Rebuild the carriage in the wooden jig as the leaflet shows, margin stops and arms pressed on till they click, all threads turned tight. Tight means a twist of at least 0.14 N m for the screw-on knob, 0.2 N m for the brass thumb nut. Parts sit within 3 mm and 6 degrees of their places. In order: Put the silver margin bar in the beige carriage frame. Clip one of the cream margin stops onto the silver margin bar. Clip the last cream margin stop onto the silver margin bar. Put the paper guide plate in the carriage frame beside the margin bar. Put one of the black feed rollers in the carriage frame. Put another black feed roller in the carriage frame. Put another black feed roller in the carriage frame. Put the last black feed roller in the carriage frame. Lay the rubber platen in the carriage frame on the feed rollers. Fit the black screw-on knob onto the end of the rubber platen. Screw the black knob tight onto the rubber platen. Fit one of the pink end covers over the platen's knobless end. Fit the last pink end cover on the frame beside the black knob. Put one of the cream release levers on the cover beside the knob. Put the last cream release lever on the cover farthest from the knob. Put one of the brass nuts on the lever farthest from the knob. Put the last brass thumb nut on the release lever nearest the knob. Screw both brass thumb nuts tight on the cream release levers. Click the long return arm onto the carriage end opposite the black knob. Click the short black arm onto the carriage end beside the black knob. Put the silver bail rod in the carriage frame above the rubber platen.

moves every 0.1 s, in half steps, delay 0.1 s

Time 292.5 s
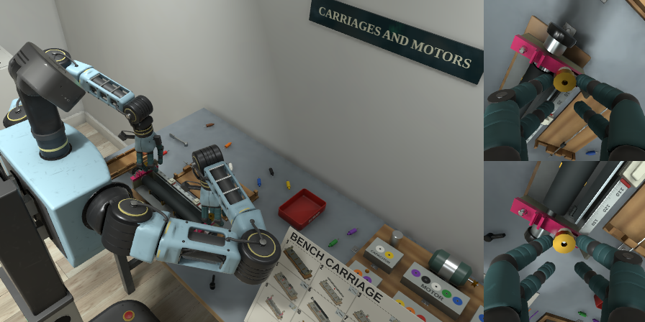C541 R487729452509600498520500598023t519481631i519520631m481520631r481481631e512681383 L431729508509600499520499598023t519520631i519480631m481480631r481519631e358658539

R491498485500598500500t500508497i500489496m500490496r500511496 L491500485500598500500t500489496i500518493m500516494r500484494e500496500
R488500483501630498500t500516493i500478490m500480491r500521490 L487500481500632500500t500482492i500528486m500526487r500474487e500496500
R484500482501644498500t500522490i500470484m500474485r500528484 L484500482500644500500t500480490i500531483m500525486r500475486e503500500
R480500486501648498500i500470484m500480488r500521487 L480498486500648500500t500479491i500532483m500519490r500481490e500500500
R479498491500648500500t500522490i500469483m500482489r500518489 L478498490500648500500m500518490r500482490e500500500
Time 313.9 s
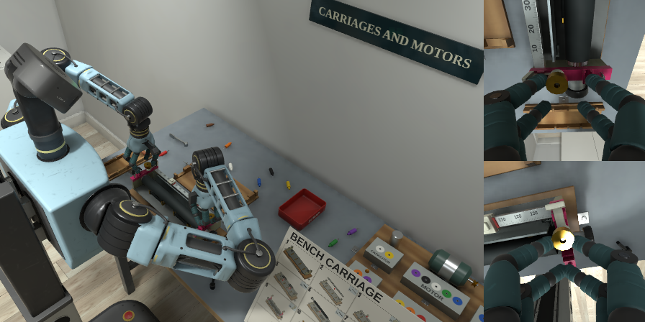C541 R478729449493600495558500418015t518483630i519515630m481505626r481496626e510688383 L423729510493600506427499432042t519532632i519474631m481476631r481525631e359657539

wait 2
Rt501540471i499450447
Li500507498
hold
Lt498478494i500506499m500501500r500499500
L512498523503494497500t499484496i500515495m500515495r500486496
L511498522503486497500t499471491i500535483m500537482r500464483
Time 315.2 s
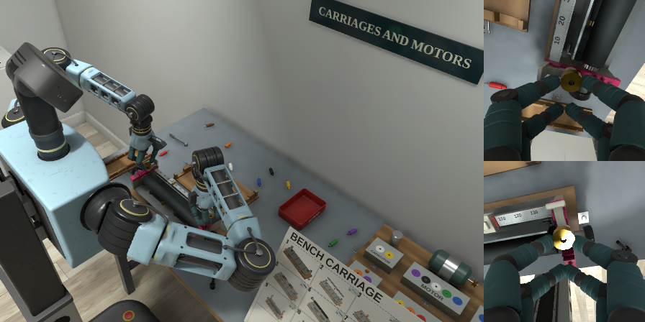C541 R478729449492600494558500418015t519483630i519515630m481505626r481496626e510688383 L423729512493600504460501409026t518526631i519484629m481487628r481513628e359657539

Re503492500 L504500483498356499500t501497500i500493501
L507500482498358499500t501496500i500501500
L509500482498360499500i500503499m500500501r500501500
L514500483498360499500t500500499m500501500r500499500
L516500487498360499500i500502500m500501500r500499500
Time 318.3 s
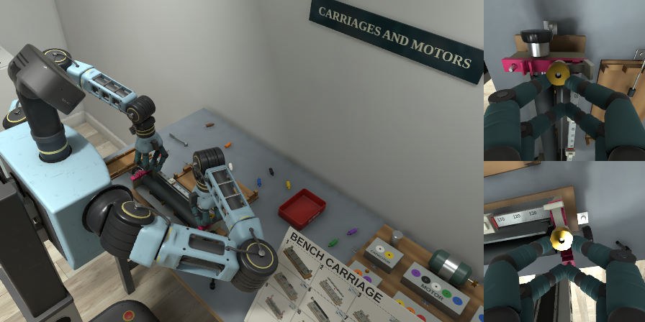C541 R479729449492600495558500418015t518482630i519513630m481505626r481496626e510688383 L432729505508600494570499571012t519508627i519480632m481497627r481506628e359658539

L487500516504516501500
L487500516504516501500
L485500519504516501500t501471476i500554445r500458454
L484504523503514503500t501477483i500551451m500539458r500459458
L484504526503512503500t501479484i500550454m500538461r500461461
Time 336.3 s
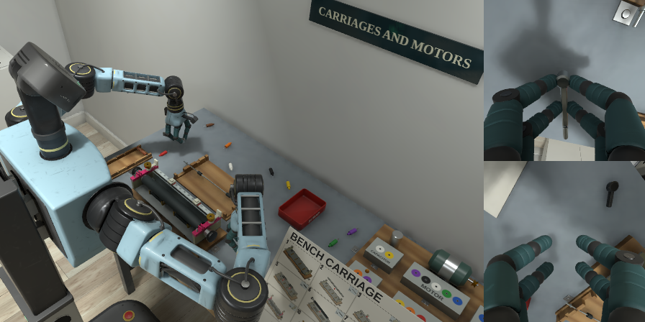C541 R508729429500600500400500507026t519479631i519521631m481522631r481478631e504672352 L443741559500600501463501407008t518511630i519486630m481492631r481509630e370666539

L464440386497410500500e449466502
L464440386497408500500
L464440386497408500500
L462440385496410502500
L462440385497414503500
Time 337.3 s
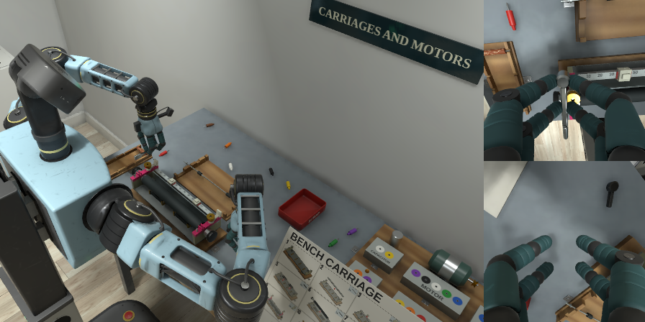C541 R508729429500600500400500507026t519479631i519521631m481522631r481478631e504673352 L430718516500600501566500425008t519511629i519486630m481492631r481509630e357656539

hold
Lt500480489i500534478m500534474r500468477
Lt500483492i500530482m500531479r500471482
hold
Lr500471481 B495500500
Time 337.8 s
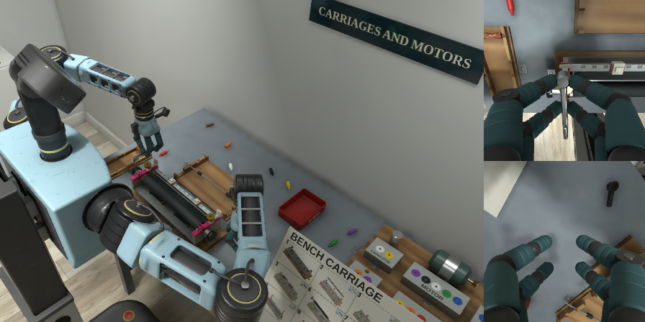C541 R508729429500600500400500507026t519479631i519521631m481522631r481478631e504673352 L429716512500600500571500429009t518511630i519486630m481492631r481509630e358656539

B482500500
B465499499
B452499499
B449498499
B455499499
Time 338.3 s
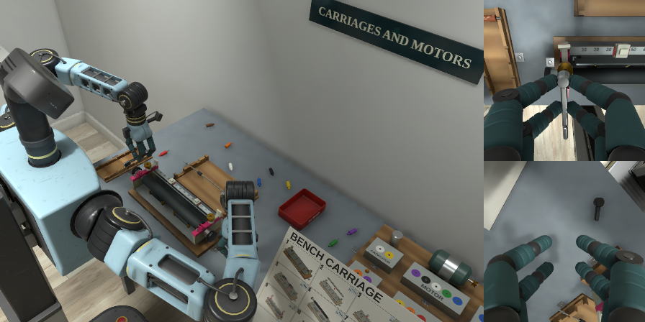C541 R501730420499600499400499507026t519479631i519521631m481522631r481478631e495672343 L422717504499600500570500429009t518511630i519486630m481492631r481509631e350655530

B469499500
B486500500
hold
hold
hold
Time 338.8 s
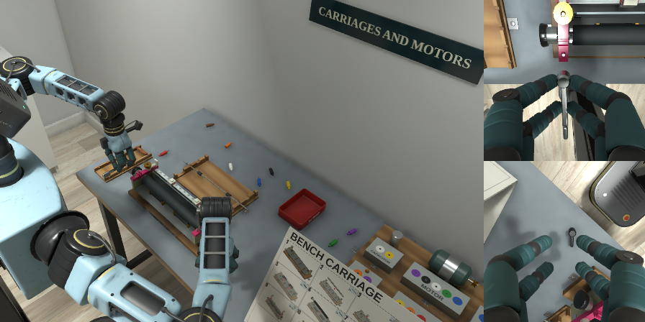C541 R491729409500600500400500507026t519479631i519521631m481522631r481478631e486673334 L412716493500600500570500429009t518511630i519486630m481492631r481509631e341656520

hold
hold
hold
hold
R500504503e502494504 L499504502e502494501
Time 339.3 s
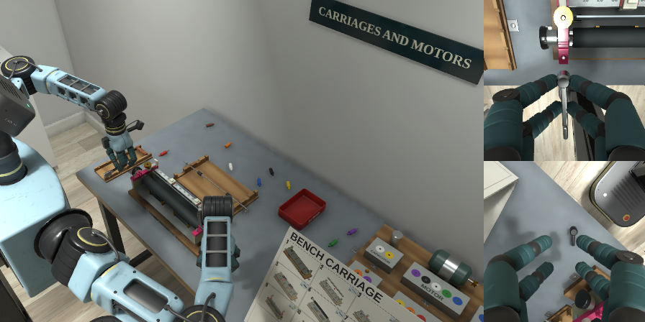C541 R491729410500600500400500507026t519479631i519521631m481522631r481478631e486673334 L412716494500600500570500429009t518511630i519486630m481492631r481509631e341655521

R494518511 L496520499
R488538518 L495540496
R482562532 L493560497500498500500
R483574540501498498500 L494562498
R483576540 L496544499t501479489i499534478m499535475r499468478
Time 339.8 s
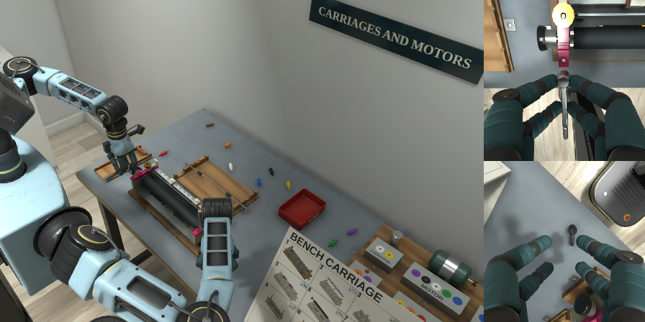C541 R490735413499600500400499507026t519479631i519521631m481522631r481478631e487675337 L412722494499600500570500429009t518511630i519486630m481492631r481509631e341657521

R484564536 Lt501477487i499537474m499538470r499464474
R488542521 Li499536475m499537472r499465475
R492520509 L497500497t500482492i499530482m499531479r499471482
Li499530482m499531479r499471482
Li499530482r499471482
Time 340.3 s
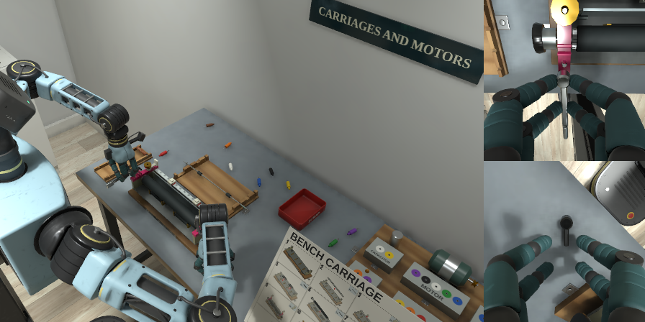C541 R487747419500600500400500506026t519479631i519521631m481522631r481478631e489683343 L411727494499600500571500430008t519511630i519486630m481492631r481509631e342659521

Lt500482491i499530482m499531479r499471482
hold
L502498501
L505500504500502500500
L507502508
L508504509500504503500
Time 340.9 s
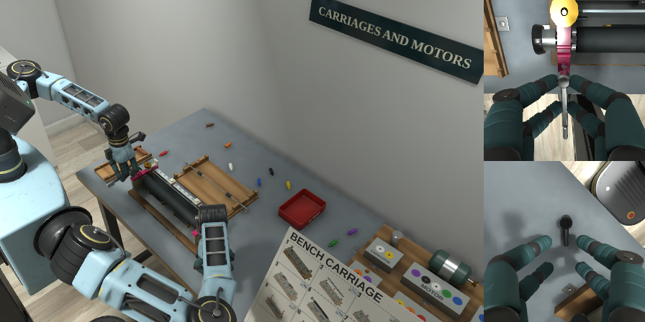C541 R487747419500600500400500506026t519479631i519521631m481522631r481478631e489683343 L412728494499600500570500429009t518511630i519486630m481492631r481509631e342659521

L508504509500504503500
L508502506
hold
L500502500500502500500
L497506500
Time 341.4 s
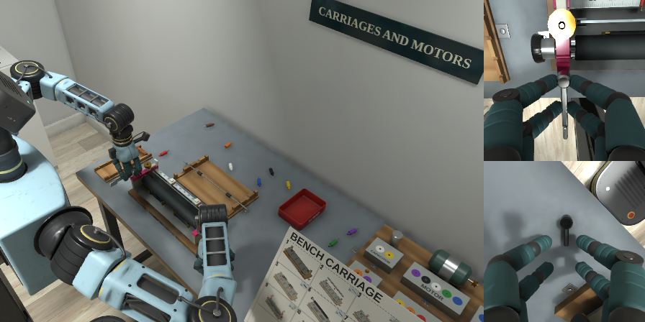C541 R487747419500600500400500506026t519479631i519521631m481522631r481478631e489683343 L414728496498600500569501428009t518511630i519486630m481492631r481509631e344659521

L497510500
L498510499
L498510499
L498510499
L500512500
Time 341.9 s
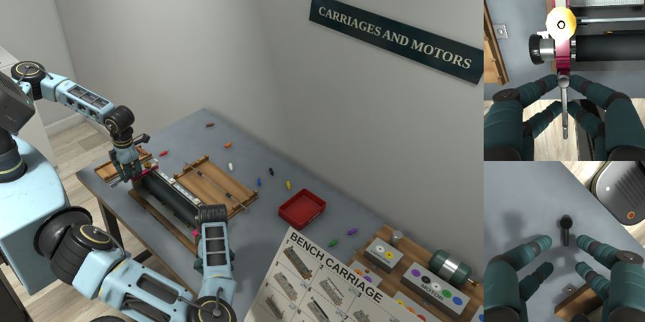C541 R487747419500600500400500506026t519479631i519521631m481522631r481478631e489683343 L414731496498600500569501427009t518511630i519486630m481492631r481509631e344660521

L500512500
L498510499t501482491i499530482m499531478r499471482
L498500499t501480490i499532480m499533476r499469480
Lt501478488i499535476m499536472r499466476
L500498500i499535476m499536472r499466476
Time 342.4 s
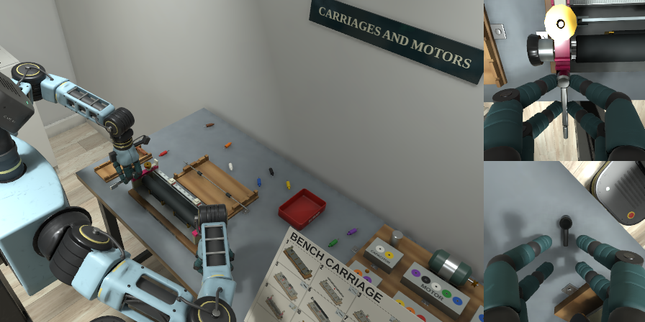C541 R487747419500600500400500506026t519479631i519521631m481522631r481478631e489683343 L414732496498600500569501427008t519511630i519486630m481492631r481509631e344661521

Li499535476m499536472r499466476
Li499535476m499536472r499466476
hold
Lt501480490i499532479m499533476r499469479
Lt500491496i499516492m499517491r499485492
L500498500t500501500i500499500m500499500r500501500
Lt500503500i500498500m500497500r500502500
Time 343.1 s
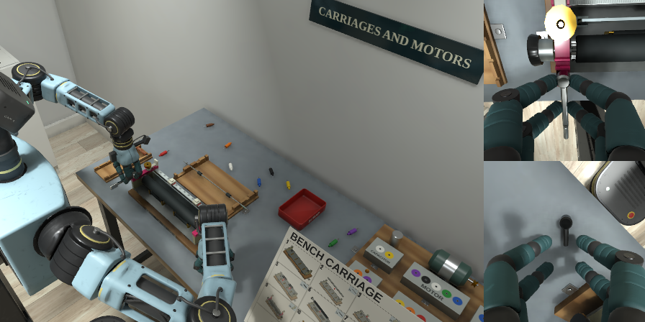C541 R487747419500600500400500506026t519479631i519521631m481522631r481478631e489683343 L414732496498600500569501427010t519512630i519486630m481492631r481510631e345661521

L498496499t500504500i500496500m500495500r500504500
L498490499t500503500
L497482500t500502500
L497476500m500495500r500504500
L498472499t500501500i500501500m500495500r500504500
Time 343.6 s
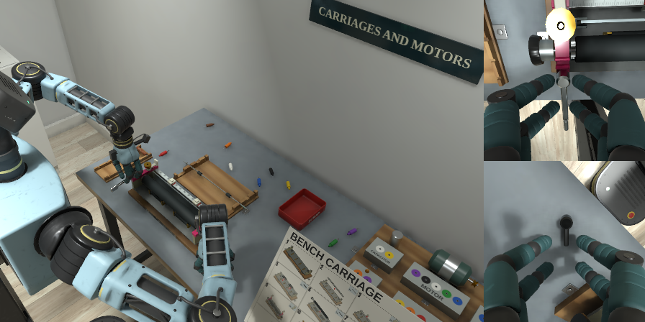C541 R487747419500600500400500506026t519479631i519521631m481522631r481478631e489683343 L414730496498600500569501427018t519516630i519481630m481487631r481514631e344660521

L498478499t500502501i500501501
Li500500501
hold
hold
L501500496500464500500t500498500i500502500m500502500r500498500
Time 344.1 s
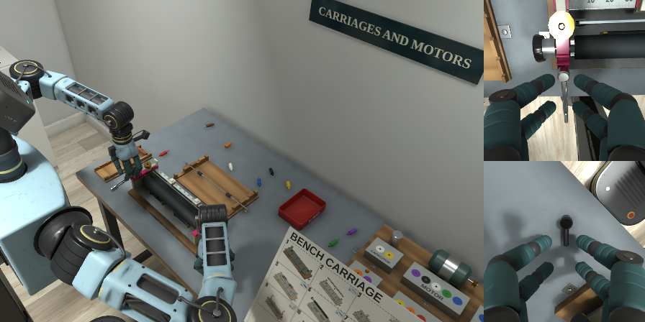C541 R487747419500600500400500506026t519479631i519521631m481522631r481478631e489683343 L414727496498600500569501427020t519518631i519482631m481482631r481518631e344659521

L506500492501428498500t500495500i500505500m500504500r500495500
L510500490501400498500t500495500i500505500m500504500
L515498491501392498500t500495500i500505500m500504500r500495500
L515498494501390498500t500495500i500505500m500504500r500495500e516496500
L515500497501390498500t500495500i500505500m500504500r500495500e520492498
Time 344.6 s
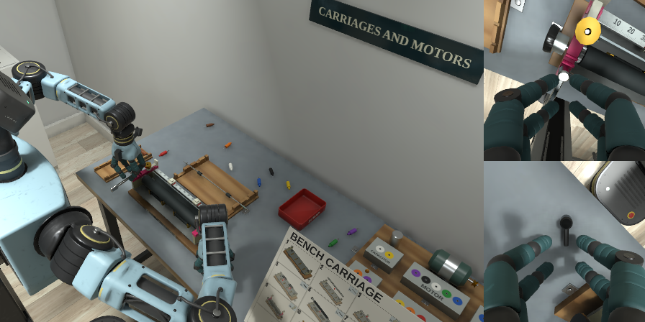C541 R487747419500600500400500506026t519479631i519521631m481522631r481478631e489683343 L416727494499600499598501482008t519512631i519488631m481487631r481512631e346660521

L514500501501390498500t500495500i500505500m500504500r500495500
L515500504501390498500t500495500i500505500m500504500r500495500
L514498508501388498500t500496500i500505500m500504500r500495500
L512500510501394498500t500497500i500504500m500504500
L508502506501424498500m500504500
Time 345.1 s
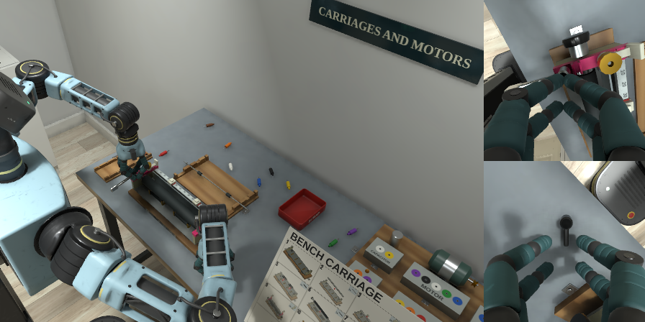C541 R487747419500600500400500506026t519479631i519521631m481522631r481478631e489683343 L419727495500600500586500551000t519506632i519492632m481491631r481506631e348659521

L503504503t500496498i500506497m500504498r500496498
L500506500t500495498i500507497m500505498r500494498
L498508499i500507497
L498510499
L498514499t500493497i500510496m500508497r500491496
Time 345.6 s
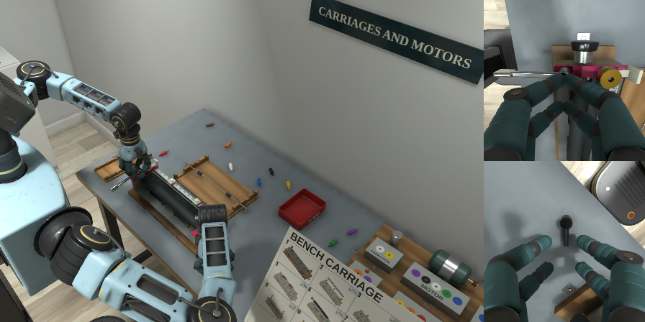C541 R487747419500600500400500506026t519479631i519521631m481522631r481478631e489683343 L420728496500600500570499571000t519506632i519494631m481493631r481505631e349659521

L497518500
L497522500m500508496
L497524500
L497526500
hold
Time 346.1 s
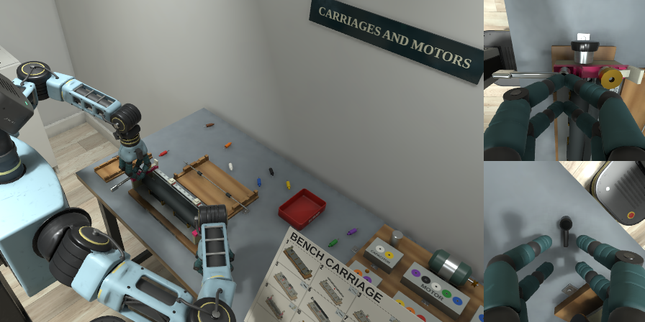C541 R487747419500600500400500506026t519479631i519521631m481522631r481478631e489683343 L420728496500600502570499571000t519506632i519494630m481493631r481505631e350660521

hold
R502518504500516500500t500504500i500496500m500495500r500505500 L497510500498500499500r500492496
R505534504500530500500 L500496500500500500500t500498498i500503498m500502498r500498497
R505540504500530500500t500504500i500496500m500495500r500505500 L507476503500500497500t500508500i500492501m500493500r500509500
R502530501t500504500i500496500m500495500r500505500 L521458509499500494500t500515499i500485500m500486500r500516500
